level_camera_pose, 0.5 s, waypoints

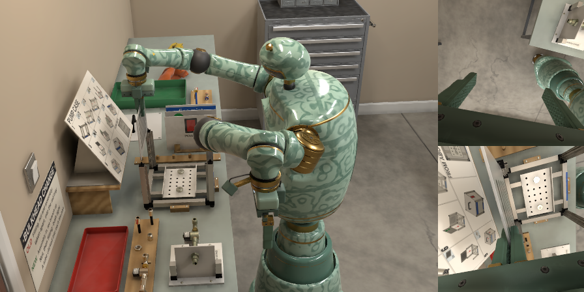R -302 848 1627, -1 100 0, 100 1 2, 3. L 85 801 939, 0 100 0, -5 0 100, 110. Base. Camera 1187, -1 52 85, 100 3 0
R424712657499600500600501502003 L521700485500600500495500600110 B500500500

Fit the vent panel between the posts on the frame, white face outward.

R425715656499600500600501502000
